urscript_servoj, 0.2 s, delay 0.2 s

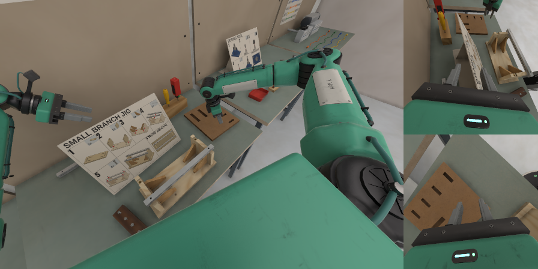R joints 94 49 -114 99 82 -87 -19, 568 -358 129, -11 -32 -94, -94 35 0, 38. L joints 53 34 -27 86 -85 94 -50, 658 193 309, 1 -76 -65, -100 -3 1, 48. Torso joints 673. Base. Camera 124 -33 677, 55 -27 -79, -43 -90 0
servoj([1.6369, 0.8512, -1.9943, 1.7197, 1.4331, -1.5175, -0.3268]) # right
rq_move(166) # right
servoj([0.9192, 0.5918, -0.4678, 1.5084, -1.4869, 1.6414, -0.8766]) # left
rq_move(145) # left
set_torso([0.673])
set_base([0.000, 0.000, 0.0000])

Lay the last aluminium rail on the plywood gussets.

servoj([0.8763, 0.6740, -0.4333, 1.3366, -1.4938, 1.6018, -1.0490]) # left
set_base([0.000, 0.000, -0.0004])
